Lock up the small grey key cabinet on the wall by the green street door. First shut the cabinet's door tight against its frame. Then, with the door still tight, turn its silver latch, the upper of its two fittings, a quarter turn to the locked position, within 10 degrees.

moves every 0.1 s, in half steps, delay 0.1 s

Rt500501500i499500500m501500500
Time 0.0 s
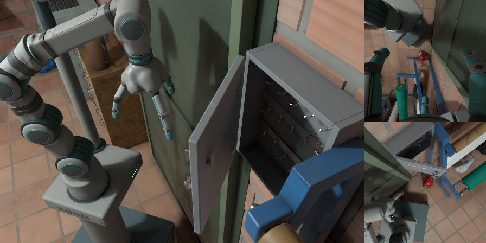C545 R472648415502600502600498501185t500394679i591553679m409553679e374621425

R502498500502504498500t500512500i490494500m510494500
R504496497505510495500
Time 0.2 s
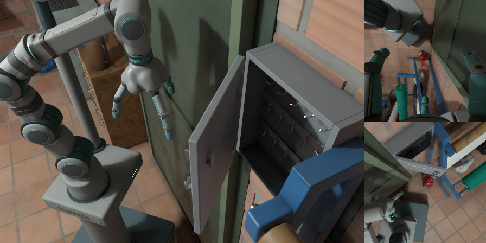C545 R473647415503600503600497499185t500398679i588551679m412551679e374621425

R505492495508516490500t500511499i491495499m509495499
R509488494510524488500t500507499i491495499m509495499
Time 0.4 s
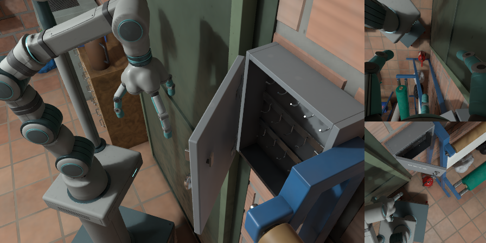C545 R473647414507600506600494493167t500407679i581547679m419547679e373621426

R514482489513532483500t500506500i490494500m510494500
R521476482519536480500t500505500i490494500m510494500
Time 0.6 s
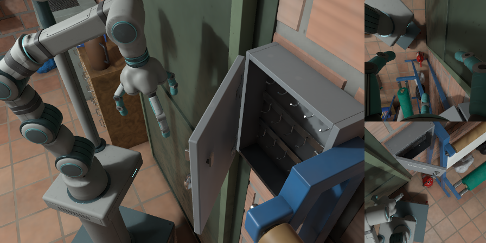C545 R475645413513599509597489481155t500411679i575543679m425543679e371621427

R522470475520540478500t500506500i489494500m511494500
R523468469518542478500t500507500i490494500m510494500
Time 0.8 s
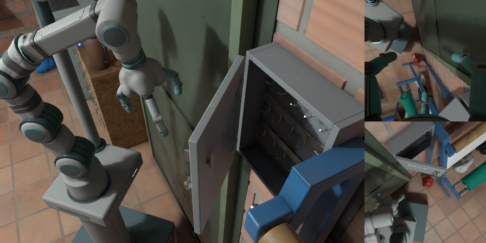C545 R478642411523596514592483465144t500414679i569540679m431540679e370622429

R523464463518542476500t500508500i490494500m510494500
R525462459520542476500t500508500i490494500m510494500
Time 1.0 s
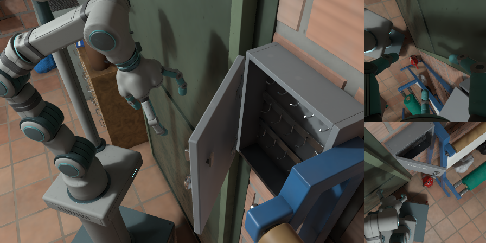C545 R481638407534593516583478449131t500419679i563536679m437536679e370622431

R522458453520542478500t500509500i490494500m510494500
R522456445518542478500t500509500i490494500m510494500
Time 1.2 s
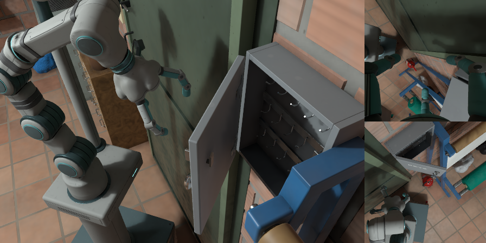C545 R484633402545588517572477434118t500424679i557533679m443533679e370622434

R521454439518542476500t500509500i490494500m510494500
R516452434518542476500t500509500i490494500m510494500
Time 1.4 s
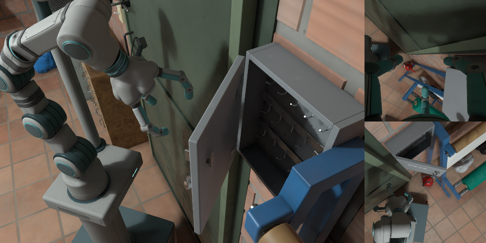C545 R487628395555582515558476422105t500430679i551529679m449529679e372622436

R513450428518542476500t500511500i490494500m510494500
R512450422518542478500t500512500i489494500m511494500
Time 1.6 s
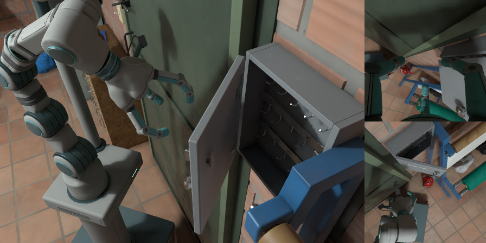C545 R489622386564576512542478412092t500436679i545526679m455526679e374622439

R507448417518542478500t500512500i489494500m511494500
R502448414518540476500t500512500i489494500m511494500
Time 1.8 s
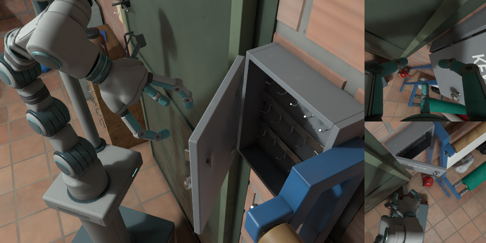C545 R490616377571570506526482405077t500444679i539522679m461522679e377621439

R497450411516540477500t500512500i489494500m511494500
R493452410516540479500t500512500i489494500m511494500
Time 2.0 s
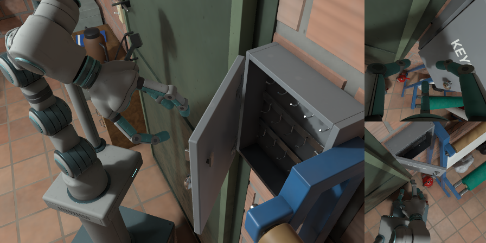C545 R490610367578563499509488401062t500452679i532519679m468519679e380620440

R488456417517536481500t500512500i489494500m511494500
R487462423513532483500t500512500i495497500m505497500
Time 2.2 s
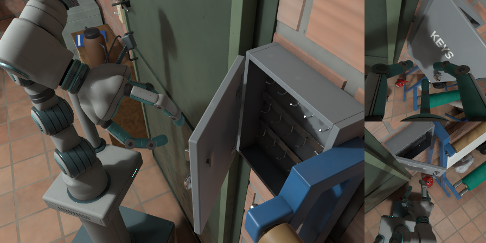C545 R488605357581558492495494400048t500459679i526515679m474515679e383620439

R488468435510528486500t500512500i495497500m505497500
R488476447508522488500t500512500
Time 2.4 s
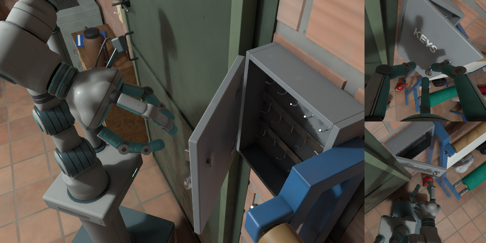C545 R487601349583554486484499401039t500467679i523514679m477514679e385620438

R489482461506516491500t500503499i494496498m506496498
R492488471505512493500t500511494i482490490m518490490
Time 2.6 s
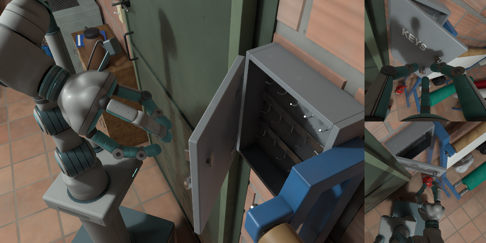C545 R486599344584551482478503403031t500473679i521512679m479512679e387619437

R497492482503508495500t500504499i495497498m505497498
R499496494t500511496i490494494m510494494
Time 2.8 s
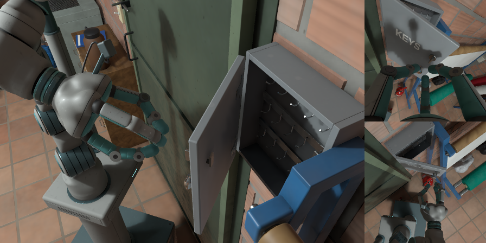C545 R485598342584550480475505403012t500478675i511506674m489506674e387619437

Rt500514494i487492491m513492491
Rt500497502i505503503m495503503
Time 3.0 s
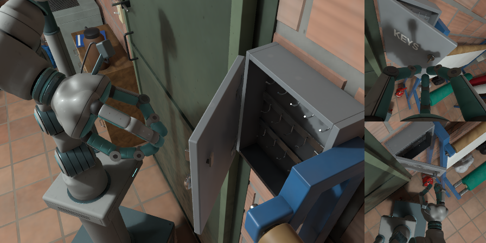C545 R485597342584550480474505403003t500484674i508504672m492504672e387619437

R500500500t500492505i512508507m487508507
R506502497
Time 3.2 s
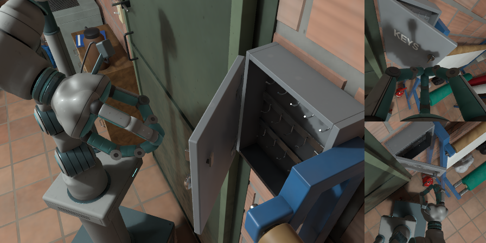C545 R485597342584550480474505403014t500480677i513507675m487507675e387619437

R513502493
R522508490
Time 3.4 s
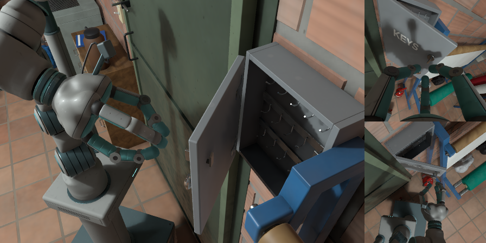C545 R487598341584550480474505403026t500476678i519511678m480511678e387619436

R530512486
R539516480497504494500i501500500
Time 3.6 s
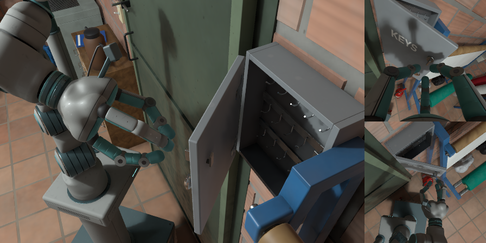C545 R490599340584550480474505403028t500476679i520512679m479512679e388619435

R549514478491508487500
R555510477490502480500
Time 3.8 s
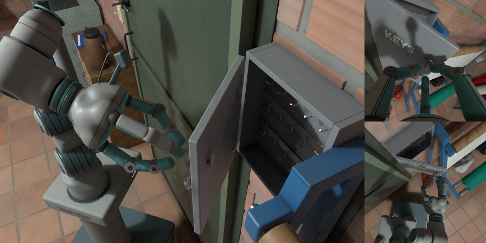C545 R495601337586545476472503404028t500476679i520512679m479512679e388619435

R558508473489492474500
R559508470488486470500
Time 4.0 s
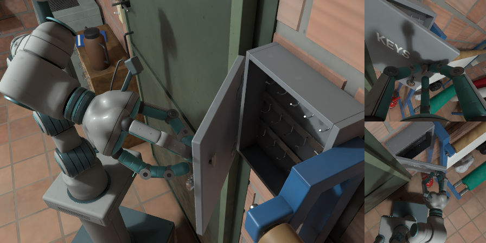C545 R502601334590536477475502403028t500476679i520512678m479512679e389619434

R560504474488486468500
R559506480492486467500
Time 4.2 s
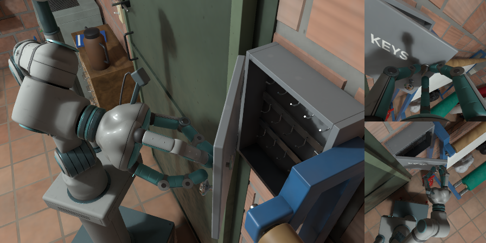C545 R509602332595524481480500402028t500476679i520512678m479512679e391619431

R559506487493486465500
R557504491495488464500
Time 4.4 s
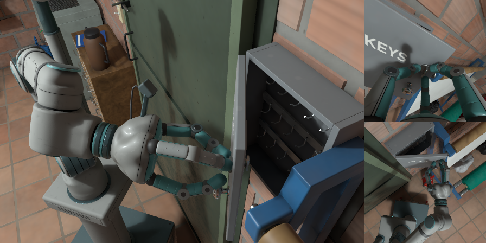C545 R516602330598511486486500401028t500476679i520512678m479512679e393619428

R554506494498488466500
R554506496499486465500
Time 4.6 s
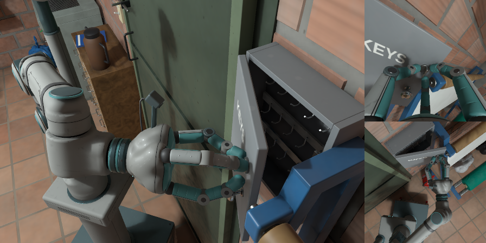C545 R522602329599499490490500401028t500476679i520512678m479512679e396619425

R557506499501484465500
R556504504502482469500
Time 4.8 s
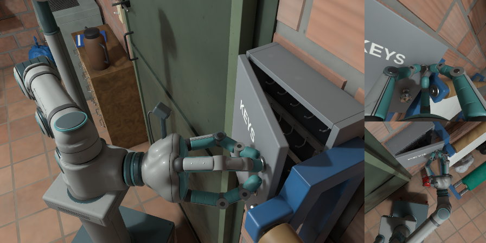C545 R528602329599486495495502400028t500476679i520512678m479512679e399620420

R550502507503482475500
R544502508504482481500
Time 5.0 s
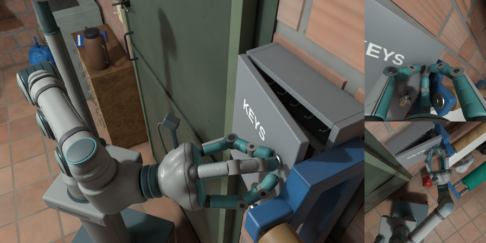C545 R534602330597477501502503400028t500476679i520512678m479512679e403621414

R538502509504482487500
R528500507501486494500
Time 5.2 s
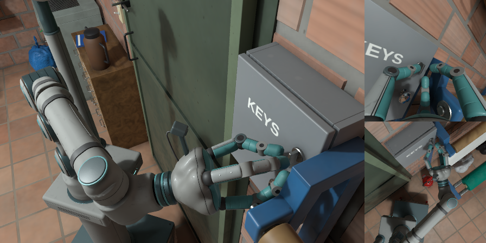C545 R539602331596472507509504400028t500476679i520512678m479512679e406622410

R520500506499488496500
R511500504500492498500
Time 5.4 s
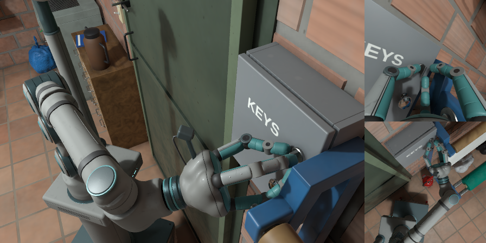C545 R541602332595471512513504401028t500476679i520512678m479512679e408623407

hold
hold
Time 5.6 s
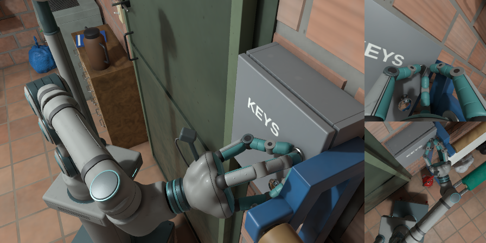C545 R541602332595471513515504401028t500477678i520512678m479512679e409623406

R502498502t500499501
Rt500503501i496498500m504498500
Rt500503501
Rt500504500m504498500
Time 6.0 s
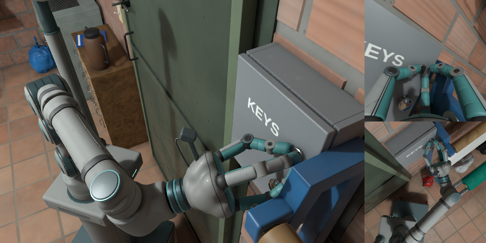C545 R541602332595471513515504401025t500478679i519511679m481511679e409623406

Rt500505500i496498500m504497500
R504500499t500505500i501500500m504497500
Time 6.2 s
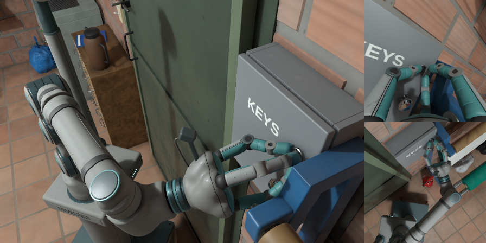C545 R541602332595471513515504401021t500480679i517510679m483510679e409623406

Rt500505500i501500500m504497500
Rm500500499
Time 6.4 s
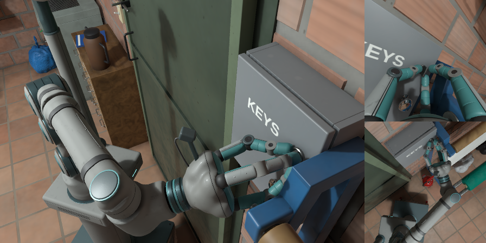C545 R541602332595471513515504401019t500482680i518511679m484509680e409623406

Rt500512494i485490492m514491491
Rt500522486i471483480m528484479
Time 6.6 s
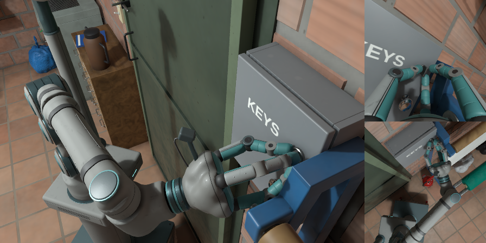C545 R541602333595471514515504401017t500482680i517511679m485510679e409623406

Rt500531479i463478470m536478469
R506500497502502502500t500532478i473479476m528478474
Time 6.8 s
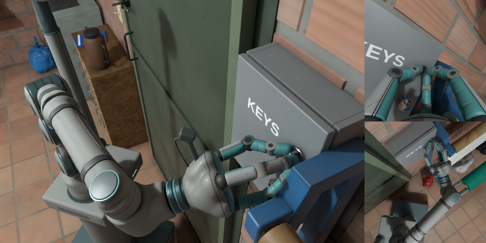C545 R541602333595470514516504401008t500482679i507510675m493509676e409623406

R504500497507502505500t500531479i477478478m526478475
R504500499513502506500m525477475
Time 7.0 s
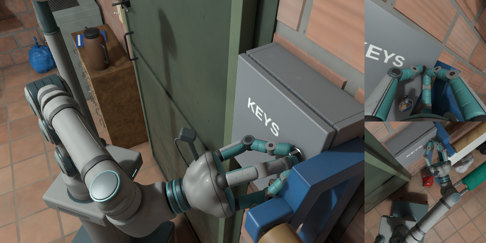C545 R541602333595471514516506402008t500482679i507509675m493509676e409623406

R502500500522502508500t500531480i473479475m528479473
R502500502531502512500
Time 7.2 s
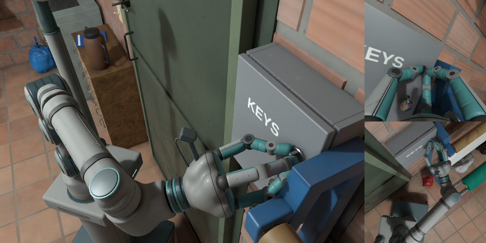C545 R541602333595473513517514402008t500482679i507509675m493509676e409623407

R503500504540502517500
R503498504545502520500
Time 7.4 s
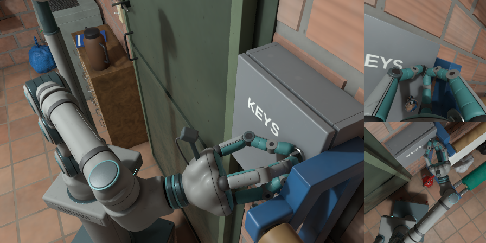C545 R541602333597477510517529406008t500482679i507509675m494509676e408622408

R501498504547502520500
R501498506548504519500
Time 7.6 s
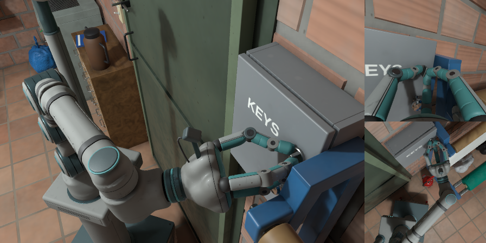C545 R541602333598483507515546412007t500482679i507509675m494509676e407621410

R501498506548504519500
R501496504547502520500
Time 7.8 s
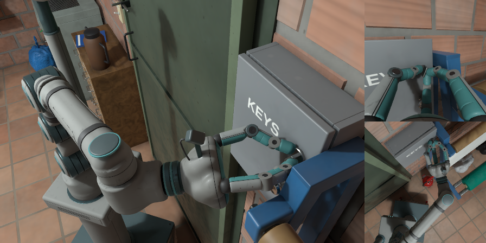C545 R541602333599488504511562422007t500482679i508509675m494509675e406621412

R501496504547502520500
R501496504548502519500
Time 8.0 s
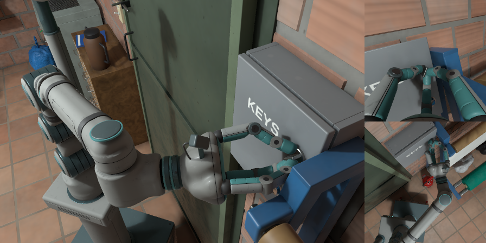C545 R541602333600495503506575434007t500482679i508509675m494509675e406620413

R501496504548502519500
R501494504547504520500
